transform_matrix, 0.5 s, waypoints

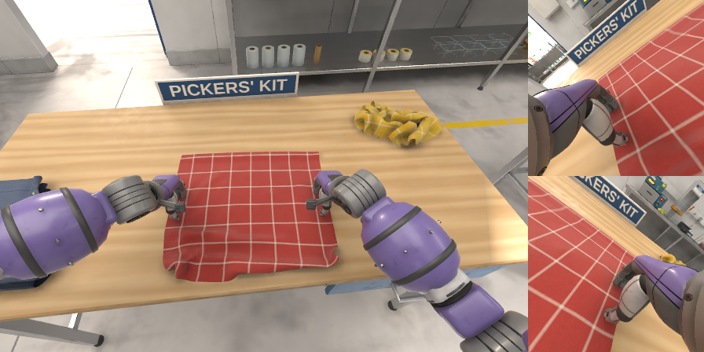R 467 -188 815, 1 0 -100, 100 -5 1, 52, tips 15 13 124, 21 80 125, 4 80 125, -12 81 122. L 486 189 815, 1 -1 -100, -100 5 -1, 52, tips 15 -13 124, 21 -80 125, 4 -80 125, -12 -81 122. Base. Head -5 52. Camera 122 -7 1384, 61 -5 -79, -9 -100 0
right matrix: 0.049 0.999 0.012 0.467 0.999 -0.049 0.005 -0.188 0.005 0.012 -1.000 0.815; gripper: 0.052; thumb: 0.015 0.013 0.124; index: 0.021 0.080 0.125; middle: 0.004 0.080 0.125; ring: -0.012 0.081 0.122
left matrix: -0.051 -0.999 0.007 0.486 -0.999 0.051 -0.009 0.189 0.009 -0.007 -1.000 0.815; gripper: 0.052; thumb: 0.015 -0.013 0.124; index: 0.021 -0.080 0.125; middle: 0.004 -0.080 0.125; ring: -0.012 -0.081 0.122
base: 0.000 0.000 0.000
head: -0.086 0.908

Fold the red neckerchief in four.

right matrix: 0.049 0.999 0.010 0.466 0.999 -0.049 0.003 -0.188 0.004 0.010 -1.000 0.811; gripper: 0.051; thumb: 0.016 0.014 0.125; middle: 0.004 0.080 0.126
left matrix: -0.051 -0.999 0.003 0.486 -0.999 0.051 -0.009 0.189 0.009 -0.004 -1.000 0.811; middle: 0.003 -0.080 0.125
head: -0.089 0.906
